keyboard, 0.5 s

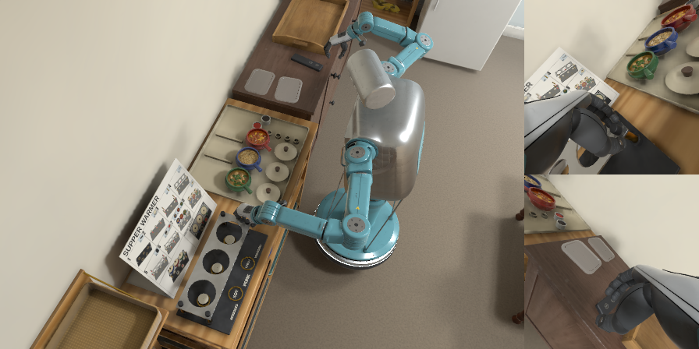R 389 1401 1660, 0 100 0, -98 0 18, 37, tips 15 21 124, 24 73 125, 7 73 125. L -12 1473 791, 0 100 0, 82 0 -57, 29, tips 15 -25 124, 24 -69 125, 7 -69 125. Base. Camera 1579, 2 82 57, 100 -3 0

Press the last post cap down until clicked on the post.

L> a2 r20 w2
